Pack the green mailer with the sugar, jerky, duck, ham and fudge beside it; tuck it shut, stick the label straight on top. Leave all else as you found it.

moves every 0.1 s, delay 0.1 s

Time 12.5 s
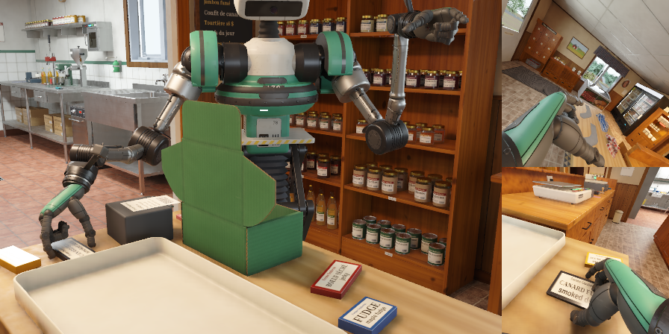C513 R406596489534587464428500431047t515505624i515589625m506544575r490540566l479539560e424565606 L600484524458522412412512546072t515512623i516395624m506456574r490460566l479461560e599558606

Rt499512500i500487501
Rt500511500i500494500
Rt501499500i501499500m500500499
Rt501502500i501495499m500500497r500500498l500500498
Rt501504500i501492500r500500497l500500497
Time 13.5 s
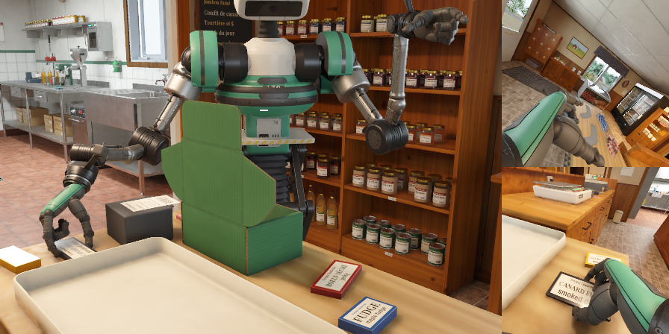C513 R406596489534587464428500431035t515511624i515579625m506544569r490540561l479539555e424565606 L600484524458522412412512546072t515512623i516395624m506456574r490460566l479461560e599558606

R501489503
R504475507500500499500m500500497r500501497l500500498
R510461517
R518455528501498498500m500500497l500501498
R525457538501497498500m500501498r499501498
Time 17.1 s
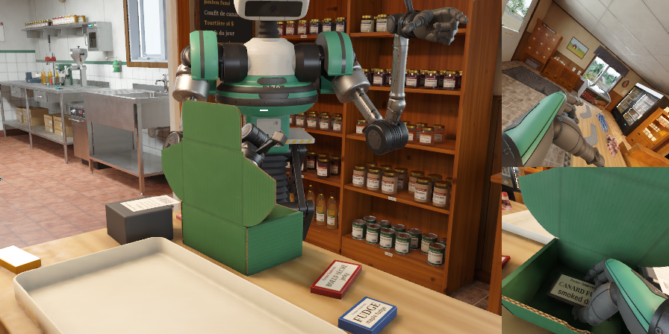C513 R494591494523591467423497437036t515511624i515579625m506546563r490543556l478541551e451567593 L600484524458522412412512546072t515512623i516395624m506456574r490460566l479461560e599558606

R499509500
R500503500
hold
hold
Rt501507500i501493500
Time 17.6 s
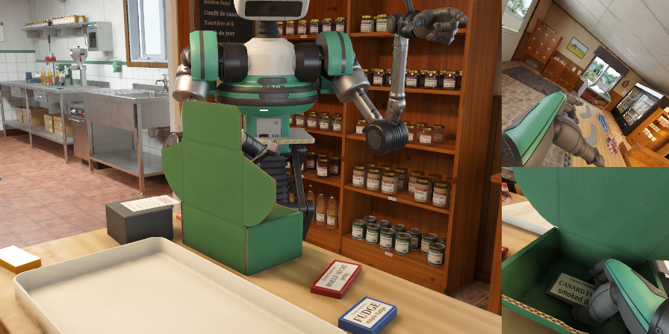C513 R494595494526591469424500435036t515511624i515580625m506546563r490543556l478541551e451568594 L600484524458522412412512546072t515512623i516395624m506456574r490460566l479461560e599558606

Rt500502500i500498500
Rt500499500i500501500
Rt500499500i500501500
Rt500498500i500502500
Rt500498500i500502500
Rt500495500i500506500m500499502r500499501l500499501
Rt500493500i500509500m500499505r500499502l501498503
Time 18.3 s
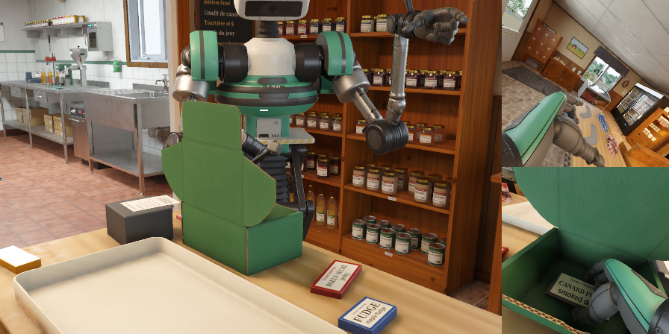C513 R494595494526591469424500435042t515508624i515584625m506545563r490543556l478541551e451568594 L600484524458522412412512546072t515512623i516395624m506456575r490460566l479461560e599558606

Rm500500506r500498506l501498505
Rm500500506r500499504
R500497501m500500506
R499485502501499499500m500499505r500498503l500501503
R496469504501498499500r500498503l500500504
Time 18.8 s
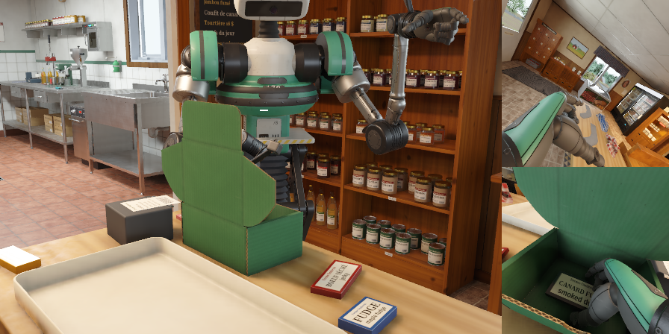C513 R494593494526591469424500435051t515502624i515591625m506544572r490541561l479539556e451567593 L600484524458522412412512546072t515512623i516395624m506456574r490460566l479461560e599558606

R491455511501495498500m500499502r500499503
R484449521501492497500r500500502e476497503
R476455535500492496500e467501514
R470466546499494496500r500501501e463505527
R465480552498498496500r500501501
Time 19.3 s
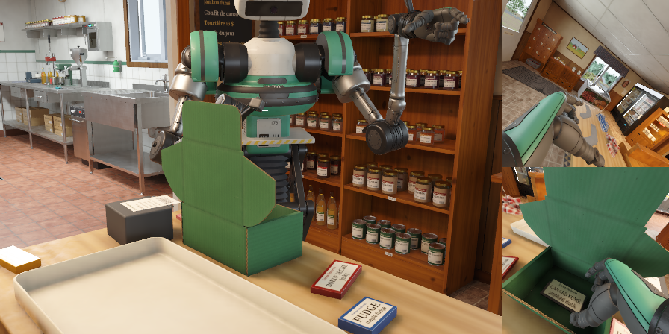C513 R485571508534590472431504427050t515502624i515591625m506543574r490539565l478539559e438568599 L600484524458522412412512546072t515512623i516395624m506456574r490460566l479461560e599558606

R460490552498501496500
R453499547499502496500
R447504538500503497500
R440506523
R436507508
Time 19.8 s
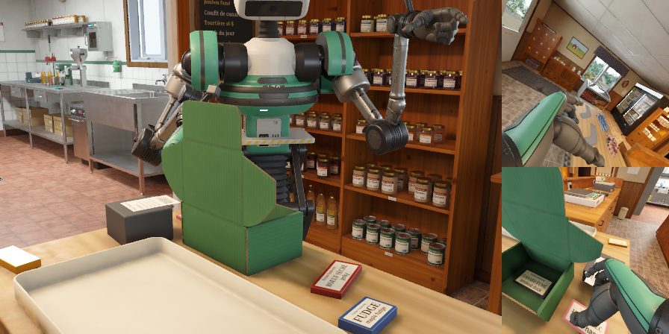C513 R460569529538587469430505429050t515502624i515591625m506543574r490540566l478539559e420568625 L600484524458522412412512546072t515512623i516395624m506456574r490460566l479461560e599558606

R436507491e480488523
R438507479501499499500e483488506
R441506469500498499500e486489492
R443506464500498500500e488489484
R446506461499498501500e488487477
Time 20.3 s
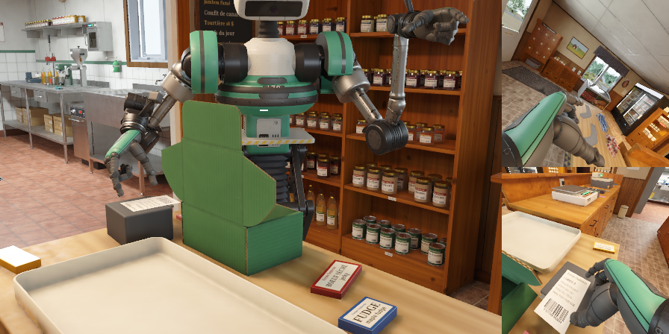C513 R428572518540587471432507427050t515502624i515591625m506543574r490540566l478539559e412562628 L600484524458522412412512546072t515512623i516395624m506456574r490460566l479461560e599558606

R448508459499498501500
R450510458498497501500
R450511457498497502500
R451513456498498502500
R453515456498499502500
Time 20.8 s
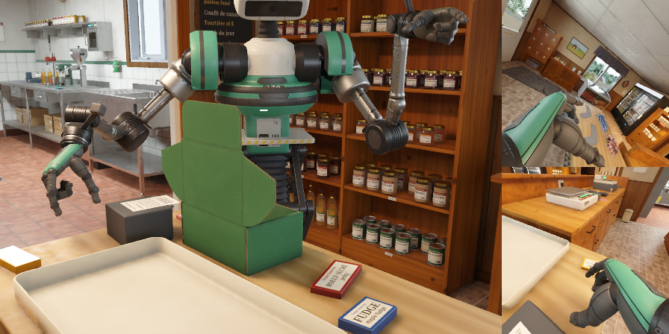C513 R402577496541587471436505423050t515502624i515591625m506543574r490540566l478539559e408554611 L600484524458522412412512546072t515512623i516395624m506456574r490460566l479461560e599558606

R457518459497499502500
R461520462497499503500
R471523471
R482523481499500502500
R493518491
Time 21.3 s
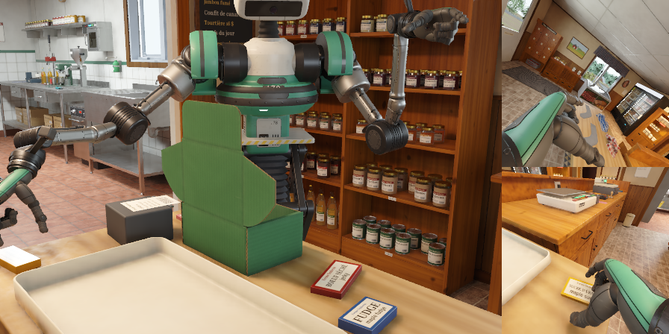C513 R384588479540586469437501422050t515502624i515591625m506543574r490540566l478539559e413545591 L600484524458522412412512546072t515512623i516395624m506456574r490460566l479461560e599558606

hold
hold
R501500500
Rt500502500i500499500
R498507499t500507500i500493500
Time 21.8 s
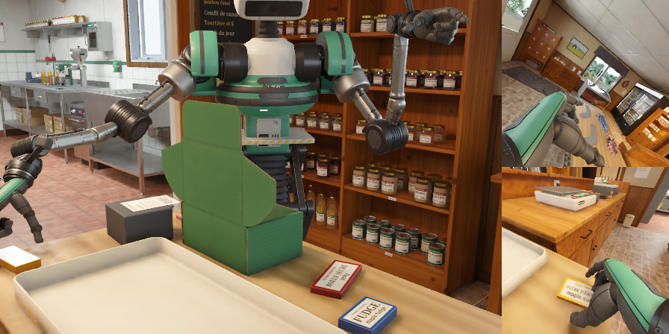C513 R383590478539587469437500422050t515502624i515591625m506543574r490540566l478539559e414545589 L600484524458522412412512546072t515512623i516395624m506456574r490460566l479461560e599558606

R496515500t500512500i500488500
R496516500t500512500i500488500
R498512501t500511500i500488500
R499506500t500510500i500501500
Rt500499500i500498500
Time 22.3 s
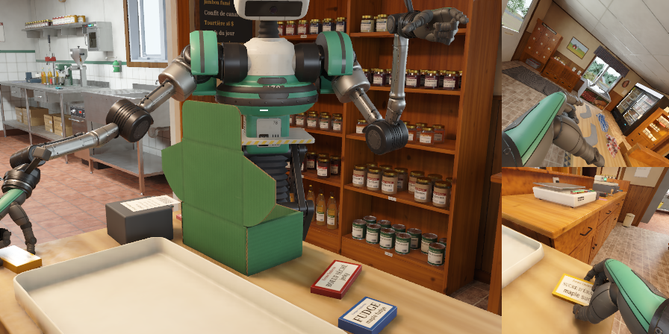C513 R382596478539587469437500422030t515516625i515578626m506543574r490540566l478539559e416544587 L600484524458522412412512546072t515512623i516395624m506456574r490460566l479461560e599558606

Rt500503499i500494499m500500497r500500498l500500498
Ri501490499r500500497l501500497
Rt500507499i501489499m500500497
Rt500509499m500500497r500500497l501501497
Rm500500497r500500497
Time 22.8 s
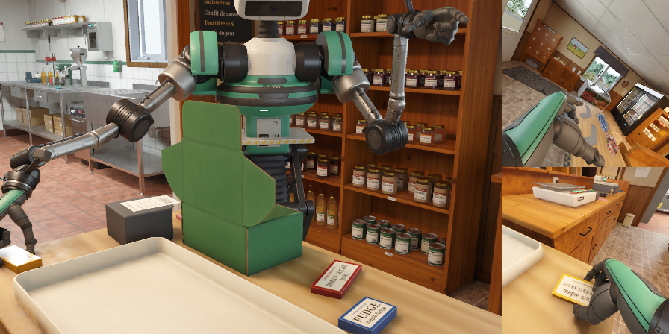C513 R382596478539587469437500422030t515515624i515576625m506543571r490540562l479539556e416544587 L600484524458522412412512546072t515512623i516395624m506456575r490460566l479461560e599558606

Rt500510499m500500497l500500498
Rt500509499m500500497r500500497l500500498
hold
R501500501m500500497r500501497l500501498
R505491505
R510478510m500500497l500501498
